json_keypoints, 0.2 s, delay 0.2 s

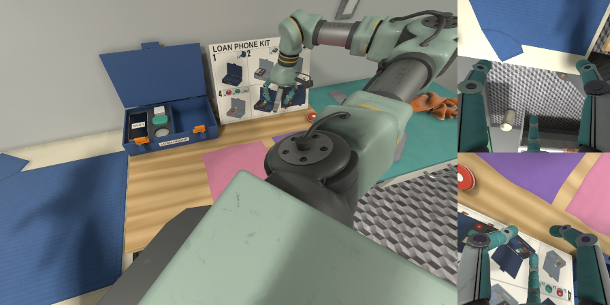R 232 -633 124, 0 0 -100, 66 75 0, 60, tips 0 -38 147, 33 19 146, -33 19 146. L 518 364 324, 0 0 -100, 0 -100 0, 142, tips 0 82 147, 71 -41 147, -71 -41 147. Base. Head -56 52. Camera 66 -63 548, 34 -51 -79, -83 -56 0
{"right": {"points": [231.6, -632.8, 243.8, 205.1, -662.5, 123.7, 258.4, -602.6, 123.9], "thumb": [0.0, -37.9, 146.8], "index": [33.0, 19.1, 146.4], "middle": [-33.1, 19.2, 146.2]}, "left": {"points": [518.6, 364.5, 443.5, 518.4, 283.4, 323.5, 518.4, 445.5, 323.5], "thumb": [0.0, 82.0, 146.6], "index": [71.1, -41.0, 146.5], "middle": [-71.1, -41.0, 146.5]}, "base": [0.0, 0.0, 0.000], "head": [-0.976, 0.913]}

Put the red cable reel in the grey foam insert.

{"right": {"points": [151.7, -717.3, 243.2, 120.2, -743.0, 123.4, 181.6, -691.5, 123.0], "thumb": [0.0, -37.4, 146.9], "index": [32.3, 18.4, 146.2], "middle": [-33.3, 18.6, 146.4]}, "left": {"points": [518.6, 364.5, 443.5, 518.5, 283.5, 323.5, 518.4, 445.6, 323.6]}, "base": [0.1, 0.1, 0.000], "head": [-0.975, 0.913]}
